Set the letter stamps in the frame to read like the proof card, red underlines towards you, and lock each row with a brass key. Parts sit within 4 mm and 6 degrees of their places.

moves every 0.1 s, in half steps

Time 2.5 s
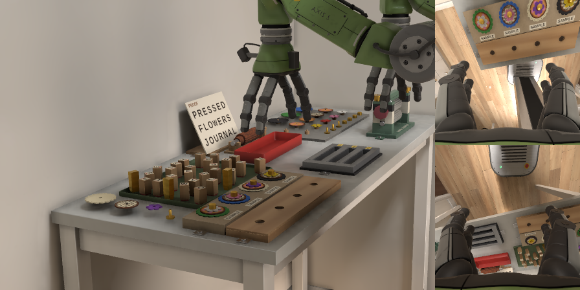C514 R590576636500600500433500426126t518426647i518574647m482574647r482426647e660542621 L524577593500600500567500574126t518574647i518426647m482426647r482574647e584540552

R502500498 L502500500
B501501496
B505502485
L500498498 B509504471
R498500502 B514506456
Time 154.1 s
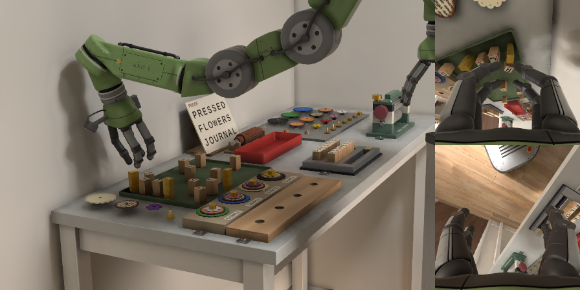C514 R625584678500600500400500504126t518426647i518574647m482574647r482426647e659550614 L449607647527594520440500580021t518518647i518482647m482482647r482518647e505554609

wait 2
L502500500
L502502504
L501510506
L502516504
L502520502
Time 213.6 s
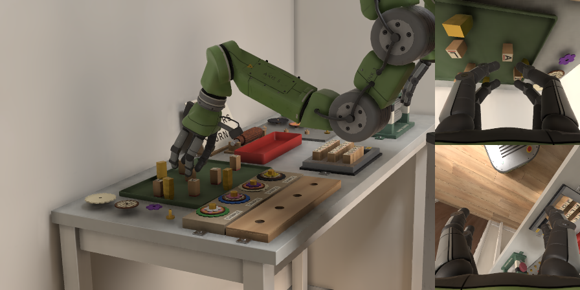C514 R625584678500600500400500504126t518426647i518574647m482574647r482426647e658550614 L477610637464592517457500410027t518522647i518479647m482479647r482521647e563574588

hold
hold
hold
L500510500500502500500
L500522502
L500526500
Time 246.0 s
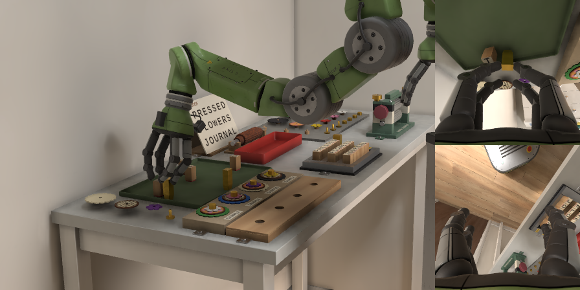C514 R625584678500600500400500504126t518426647i518574647m482574647r482426647e659550614 L464613628476594477571500429018t518516647i518483647m482485647r482517647e543567601

Lt500499500i500501500m500506500r500494500
Lm500506500r500494500
Lt500500499i500500499m500506499r500494499
Lm500506499r500494499
L500498498m500505500r500495500
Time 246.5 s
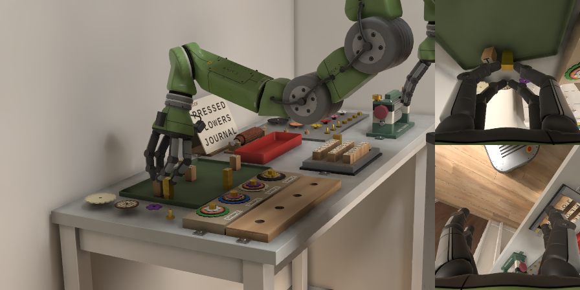C514 R625584678500600500400500504126t518426647i518574647m482574647r482426647e659550614 L464613628476594477571500429019t518516647i518482647m482492647r482509646e543567601

Lr500495500
Lt500496499i500504499m500503498r500497498
Lt500491497i500512496m500511494r500490494
L502492498t500487495i500519493m500518490r500483491
L502484498t500486494i500520492m500518490r500482491
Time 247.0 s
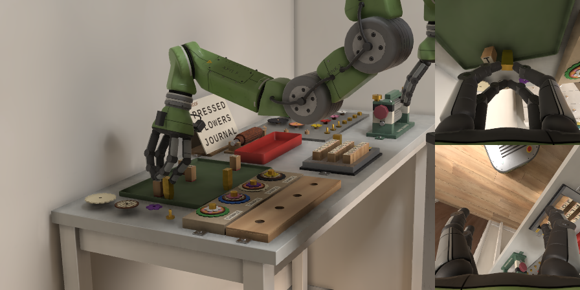C514 R625584678500600500400500504126t518426647i518574647m482574647r482426647e659550614 L464612628476594477571500429015t518515647i518484646m482495646r482506645e543567601

L502464500i500520492m500518490r500482491
L504448502500502500500t500486494
L509438513500510500500
L517440526500520500500
L533456548500534500500
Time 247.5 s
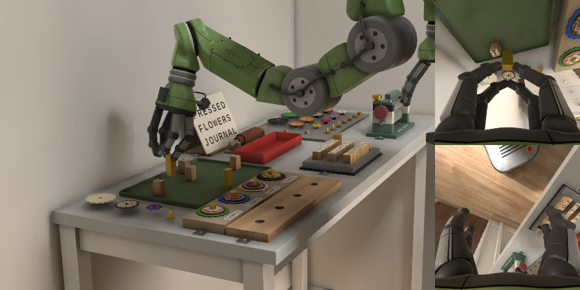C514 R625584678500600500400500504126t518426647i518574647m482574647r482426647e659550614 L467599632473594479563501422015t518514646i518484646m482495646r482506645e543563602

L548476570500550500500
L564490590500562500500e530514503
Re500498500 L575496603500570500500e530520505
L584500608500574500500
L592498609500574500500
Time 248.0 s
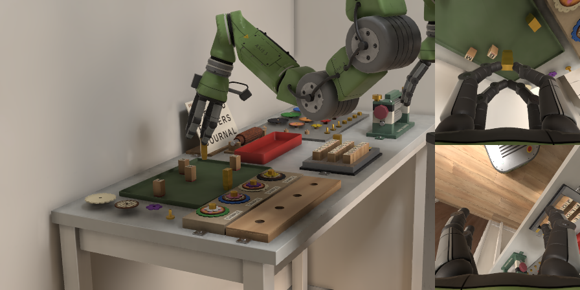C514 R625584678500600500400500504126t518426647i518574647m482574647r482426647e659549614 L483597655466594495515500401015t518514646i518484646m482495646r482506645e550566603

L601500606500574498500
L607498605500574498500
L613498601502574498500
L618498598502576498500
L621500590502576498500
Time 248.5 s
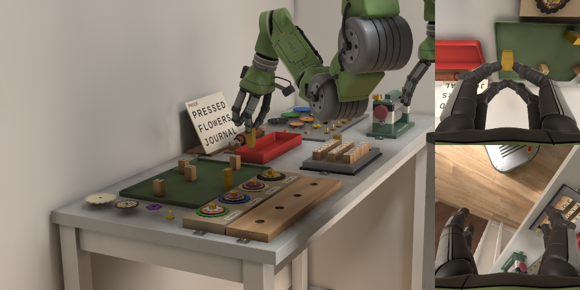C514 R625584678500600500400500504126t518426647i518574647m482574647r482426647e659549614 L511597682470594517450499414015t518514646i518484646m482495646r482506645e555568605

L623498586500576498500
L626500579500574498500
L626498575500574498500
L625498568502576498500e514502536
L624498562502576498500e514502538
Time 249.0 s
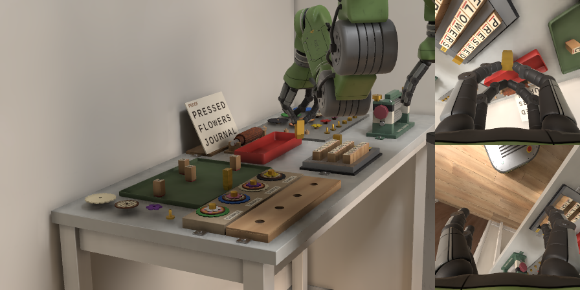C514 R625584678500600500400500504126t518426647i518574647m482574647r482426647e659550614 L548598705489594532404499471015t518514646i518484646m482495646r482506645e559568613

L620502556500576498500e515500542
L617502553500574498500
L609510547500572498500
L600514541500568498500
L581518533500556498500
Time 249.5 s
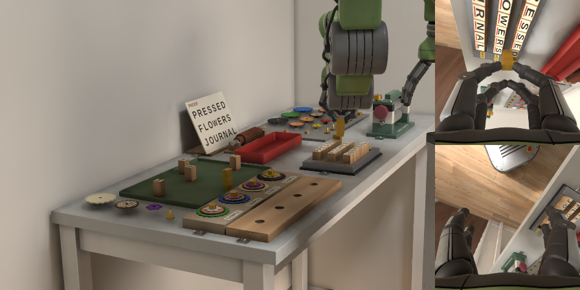C514 R626584678500600500400500504126t518426647i518574647m482574647r482426647e659550614 L577600717511594531406499534015t518514646i518484646m482495646r482506645e564566624

L560516523502542498500
L535512512502526498500
L515504506500512498500
L504500500
hold
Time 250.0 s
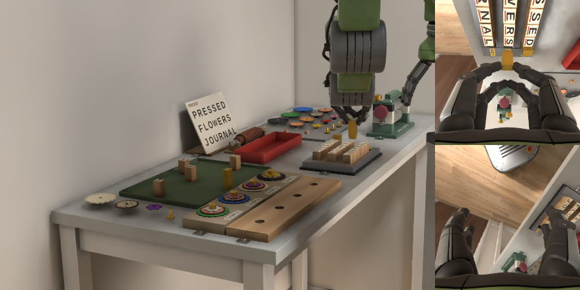C514 R626584678500600500400500504126t518426647i518574647m482574647r482426647e659550614 L584603720517594529413500549015t518514646i518484646m482495646r482506645e566565628

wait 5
L498498498
hold
hold
hold
L498506496
L496514496500502500500
L496520496
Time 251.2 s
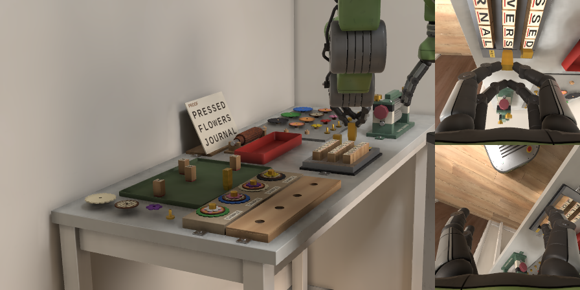C514 R626584678500600500400500504126t518426647i518574647m482574647r482426647e659550614 L584604720517594529413500549015t518514646i518484646m482495646r482506645e566566628

L498522496
L498524496
L500522498
L500518498
L500516498
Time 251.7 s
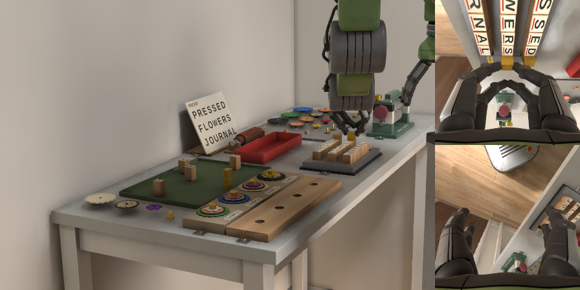C514 R626584678500600500400500504126t518426647i518574647m482574647r482426647e659550614 L584610720517594529413500550015t518514646i518484646m482495646r482506645e566568627

L498512498
L498508498
hold
hold
hold
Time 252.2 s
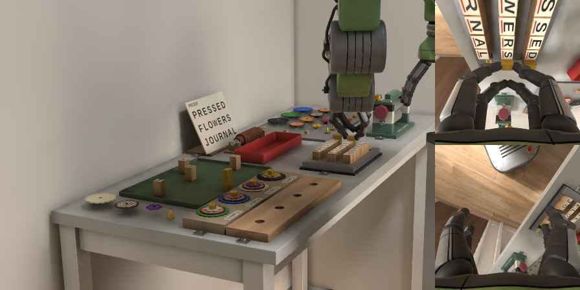C514 R626584678500600500400500504126t518426647i518574647m482574647r482426647e659550614 L583613720517594529413500550015t518514646i518484646m482495646r482506645e565568626

L500500498t500493498i500510497m500509496r500491496
L500502498t500499500i500501500m500501500r500499500
Lt500501500i500499500m500499500r500501500
L500500498t500501500i500499500m500499500r500501500
L500494498t500502499i500498499m500498499r500502499
L500486498t500503499i500498499m500498499r500502499
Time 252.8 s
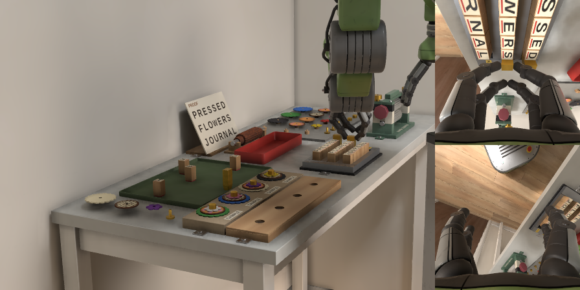C514 R626584678500600500400500504126t518426647i518574647m482574647r482426647e659550614 L583613720517594529413500550020t518517647i518482646m482493646r482508646e565568626

L496482496502498500500t500507500i500493500m500489500r500511500
L491480491502494500500t500505500i500495501m500487501r500511501
L476478483500486500500t500501500i500498501r500509501
L457476471500478500500i500502500
L432484456500466500500r500502500
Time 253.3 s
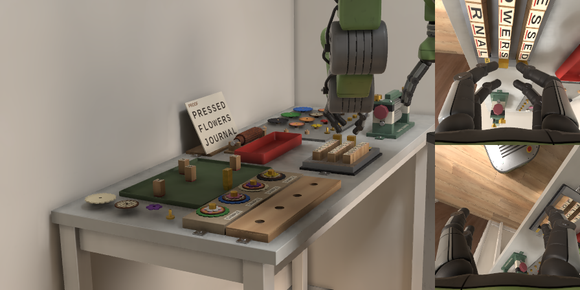C514 R626584678500600500400500504126t518426647i518574647m482574647r482426647e659550614 L578607717514594531409500541029t518521646i518477647m482480647r482519646e564569623

L416494444500456500500m500499500
L404498437500450500500r500501500
L397498432498448500500
L392500425498446500500
L392500423500446500500
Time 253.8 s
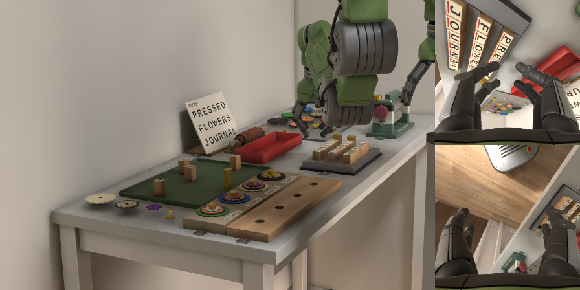C514 R626584678500600500400500504126t518426647i518574647m482574647r482426647e658550614 L556606703502594534400501503027t518521646i518479646m482479647r482521646e560572607

L392500419500446502500
L391500415498446502500e500510448
L391500409498446502500
L392500405500446502500
L395502400500446502500
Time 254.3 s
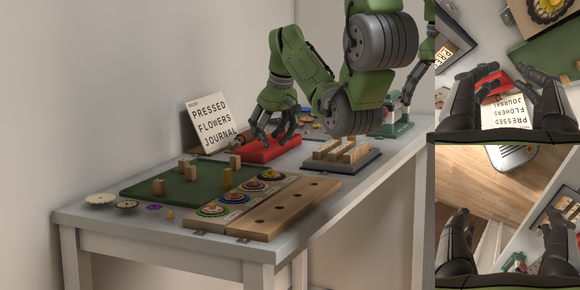C514 R625584678500600500400500504126t518426647i518574647m482574647r482426647e658550614 L523606678484594530413501451027t518521646i518479646m482479647r482521646e561573592

L399502394498446502500
L409500395498448502500
L419500400498450502500
L435502416500458502500
L453502436500470502500
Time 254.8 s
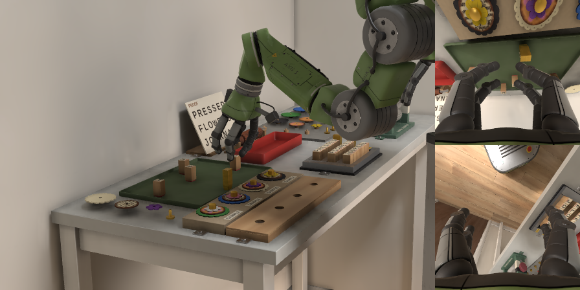C514 R625584678500600500400500504126t518426647i518574647m482574647r482426647e658550614 L500607653473594520442501418027t518521646i518479646m482479647r482521646e565573585

L474502463498482500500
L488500483498490500500
L495500493
hold
hold
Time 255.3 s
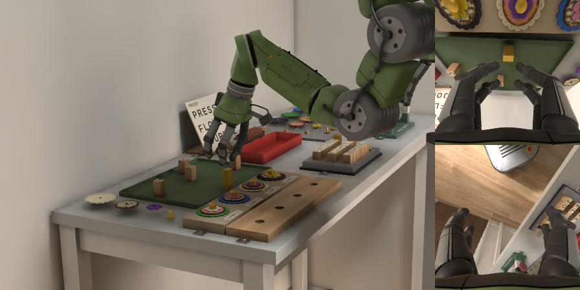C514 R625584678500600500400500504126t518426647i518574647m482574647r482426647e658550614 L496607647471594517450500413027t518521646i518479646m482479647r482521646e566573585

hold
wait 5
L500510498
L498522498
L498526498
L500524498t500498500i500502500m500503500r500498500
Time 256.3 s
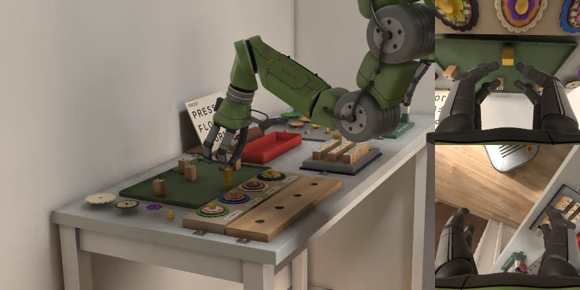C514 R625584678500600500400500504126t518426647i518574647m482574647r482426647e658550614 L496610647471594517450500413027t518521646i518479646m482479647r482521646e566573585

L502516498t500496500i500505500m500505500r500496500
L502508498t500496500m500505500
Lt500496500i500505500m500505500r500496500
Lt500496500i500505500m500505500r500496500
Lt500501500i500499500m500505500r500496500
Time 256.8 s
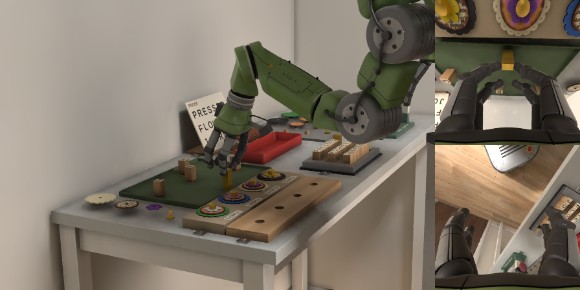C514 R625584678500600500400500504126t518426647i518574647m482574647r482426647e658550614 L496613647471594517450500414018t518517647i518483647m482486647r482516646e567574584

L500500500i500499500m500505500r500496500
Lm500505500r500496501
Lm500505500r500496500
Lm500505500r500495500
Lm500504500r500494500
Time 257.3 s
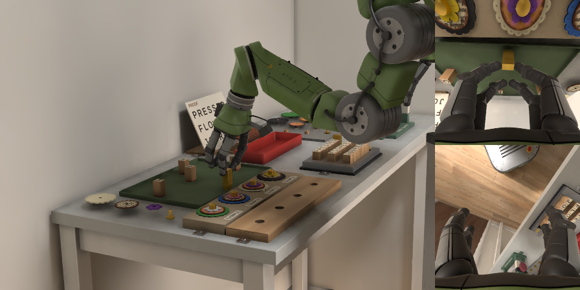C514 R625584678500600500400500504126t518426647i518574647m482574647r482426647e658550614 L496613647471594517450500414020t518518647i518482647m482493647r482510647e567574584

Lr500495500
Lt500497499i500505498m500505498r500496498
Lt500491497i500513495m500513493r500489494
Lt500486495i500520492m500520489r500482490
Lt500486495i500520492m500520489r500481490
hold
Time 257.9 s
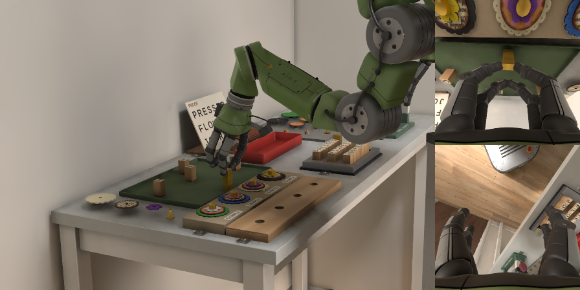C514 R625584678500600500400500504126t518426647i518574647m482574647r482426647e658550614 L496613647471594517450500414015t518516646i518485646m482496646r482506646e567574584

L502492498
L502484498
L500464500
L502448502500502500500
L508438517500508500500
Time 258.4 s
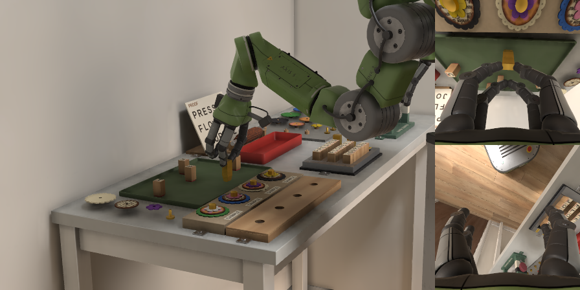C514 R625584678500600500400500504126t518426647i518574647m482574647r482426647e658550614 L496607648471594517449500414015t518516646i518485646m482496646r482506646e566572585

L516442534500514500500e477494522
L531458560500524500500
L549478586500534500500
L569490604500542500500
L584496612500546500500
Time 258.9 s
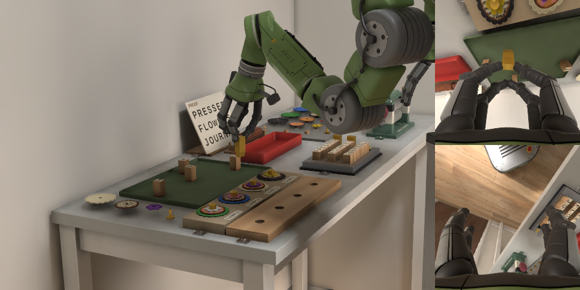C514 R625584678500600500400500504126t518426647i518574647m482574647r482426647e658550614 L507598666476594524430500429015t518516646i518485646m482496646r482506646e560571592

L600498612500550500500
L611498605502550498500
L618498596502550498500
L621500586502550498500
L624500576500552498500
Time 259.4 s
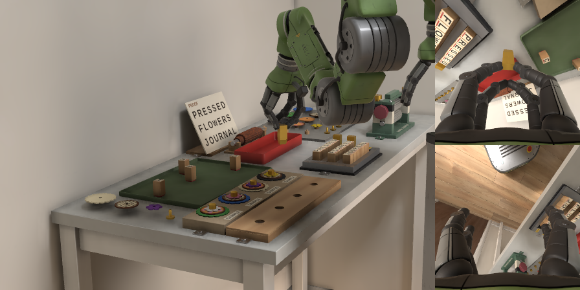C514 R625584678500600500400500504126t518426647i518574647m482574647r482426647e658550614 L536598693488594531406499466015t518516646i518485646m482496646r482506646e559570604

L625498568500552498500
L622498560502550498500
L619498552502550498500e517500544
L616500543500550498500
L612502539500550498500
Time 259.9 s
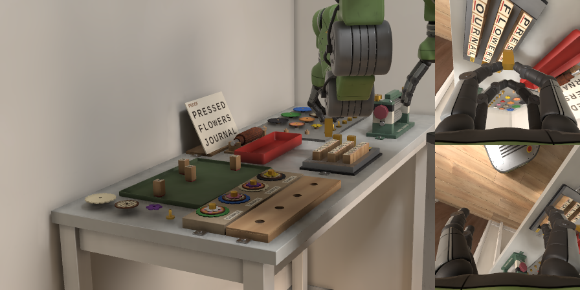C514 R626584678500600500400500504126t518426647i518574647m482574647r482426647e659550614 L568598708503594533401499511015t518516646i518485646m482496646r482506646e563568616

L603510534500548498500
L593516529502546498500
L574518520502538498500
L555518512500528498500
L532512506500518498500
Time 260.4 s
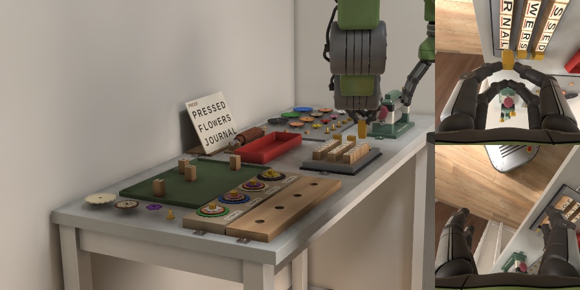C514 R626584678500600500400500504126t518426647i518574647m482574647r482426647e659550614 L591602715515594530411500545015t518516646i518485646m482496646r482506646e568567624

L514506504
L504502500
hold
hold
hold
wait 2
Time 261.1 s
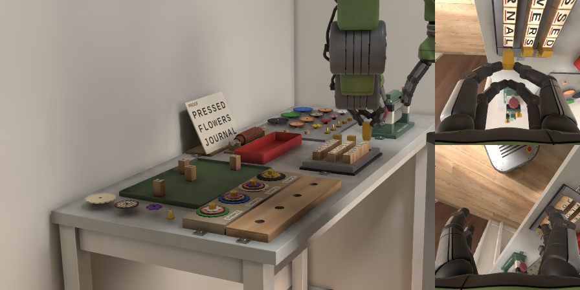C514 R626584678500600500400500504126t518426647i518574647m482574647r482426647e659550614 L593603715517594529413500549015t518516646i518485646m482496646r482506646e569567625

L498498496500502500500
hold
hold
hold
L498504498500494500500
L498512496500490500500
